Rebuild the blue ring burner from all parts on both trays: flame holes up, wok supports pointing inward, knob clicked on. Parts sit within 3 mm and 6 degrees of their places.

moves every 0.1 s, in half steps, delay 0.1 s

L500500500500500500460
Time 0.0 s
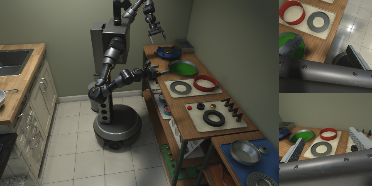C539 R546687554585507552552486416110e433713506 L547681654538573443409518463110e522595745

L513512495500498500460
L532532486499494501460
L556554476499488504460
L571570468497484506460
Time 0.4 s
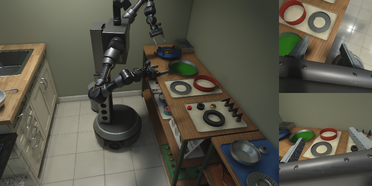C539 R545687554585507552552486416110e433713506 L550684652539573444410518461070e525596743

L578578467497482506460e572558447
L578580467497482506472e568564449
L578576467497482506500e561566450
L578576467496482504500e558570453
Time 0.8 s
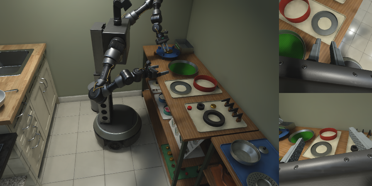C539 R546687554585507552552486416110e433713506 L566699645542574448414513450024e539608733

L581578467496482504500e553572453
L580580465496484504500e547574453
L580580465497484506500e541574454
L578576467497482506500e536574454
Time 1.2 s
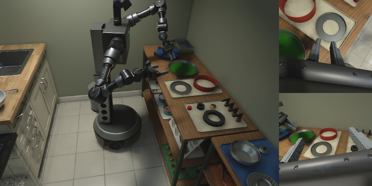C539 R546687554585507552552486416110e433713506 L581715639545575451420509440024e550622724

L580576465497482506500e536590462
L578578467496482504500e532598467
L581580467494482506500
L580578468496482504500
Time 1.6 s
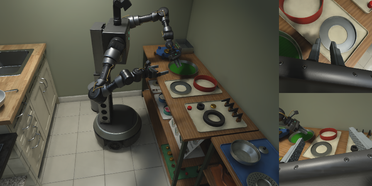C539 R546687554585507552552486416110e433713506 L597730632547576455428504431024e557639715

L570568470497484506500
L556554476497488503500
L536534485499492501500
L517516494
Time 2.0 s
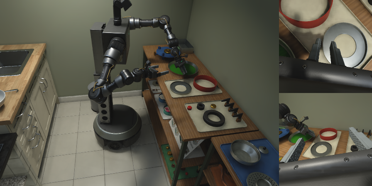C539 R546687554585507552552486416110e433713506 L610744626549577458435500424024e559656705

hold
hold
hold
hold
L503502500
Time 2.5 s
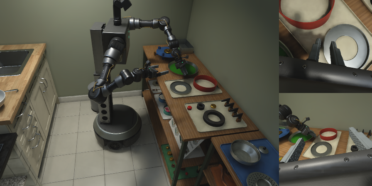C539 R546687554585507552552486416110e433713506 L611744626549577459435500424024e559656704

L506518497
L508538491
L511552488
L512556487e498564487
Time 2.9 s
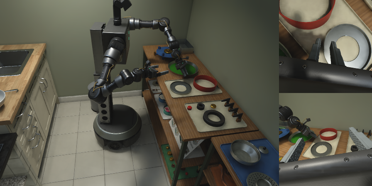C539 R546687554585507552552486416110e433713506 L612748625549577459435501424024e559659703

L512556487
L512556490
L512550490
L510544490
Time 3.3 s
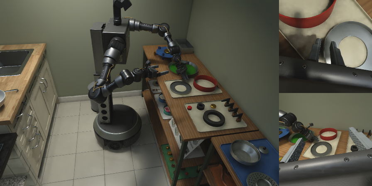C539 R546687554585507552552486416110e433713506 L614759623549577459435500424024e559671699

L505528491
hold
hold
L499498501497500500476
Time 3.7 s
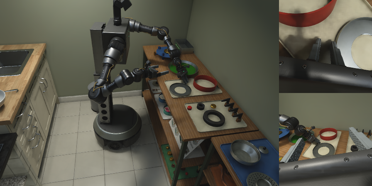C539 R546687554585507552552486416110e433713506 L616765621549577459435501424024e558676696

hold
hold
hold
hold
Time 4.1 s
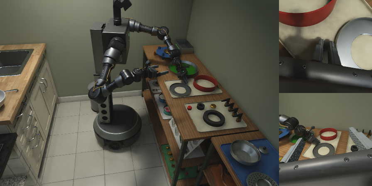C539 R546687554585507552552486416110e433713506 L616765621549576458435500424005e558676697

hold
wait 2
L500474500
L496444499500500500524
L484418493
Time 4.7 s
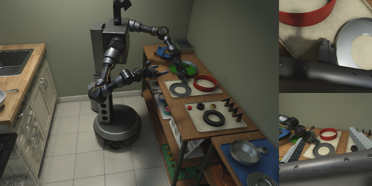C539 R546687554585507552552486416110e433713506 L616764621549576458435500424000e558675697

L469414490503498500500
L461424485
L467444488
L481472493e500470494
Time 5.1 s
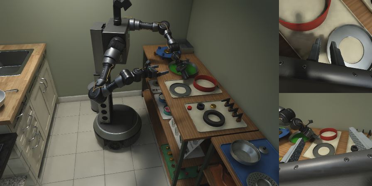C539 R546687554585507552552486416110e433713506 L611748620550576459436501423024e559663700

L494488497e498484496
hold
hold
hold
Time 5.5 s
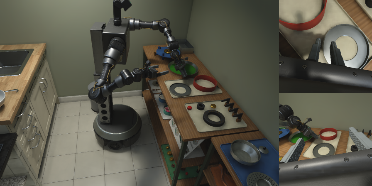C539 R546687554585507552552486416110e433713506 L608744619550577459436501423024e559659699

hold
L511526491500502500500
L519552483
L521580481
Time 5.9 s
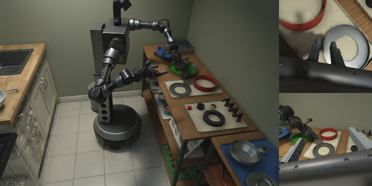C539 R546687554585507552552486416110e433713506 L610747618549577459435501424024e559660699

L515588487
L510578490
L508556494
L504528496
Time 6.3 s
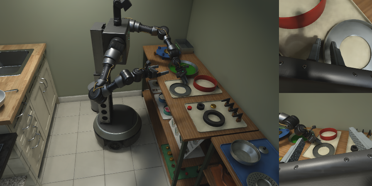C539 R546687554585507552552486416110e433713505 L613763615549577459435501424024e557674692

hold
L500500500
L500498500499500501476
hold
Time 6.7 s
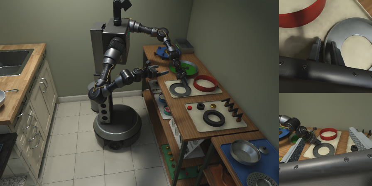C539 R546687554585507552552486416110e433713505 L613765614549577459435501424024e556677691

hold
hold
hold
L500500500
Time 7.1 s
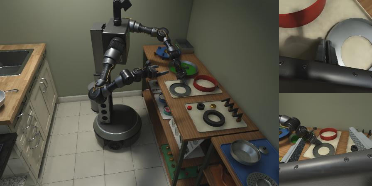C539 R546687554585507552552486416110e433713506 L613765614549577459435500424004e557677691

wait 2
L499472510
L499446524500498500500
L497432558499496499500e517434566
L491446588499494501500e516438587
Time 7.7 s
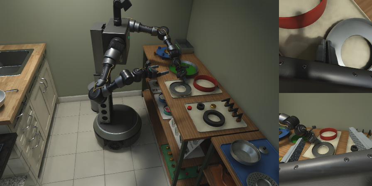C539 R546687554585507552552486416110e433713506 L613760616549577459436501424004e558673694

L490462615500494500500
L490478621499492501500
L490484621500492500500
L489488622499492501500
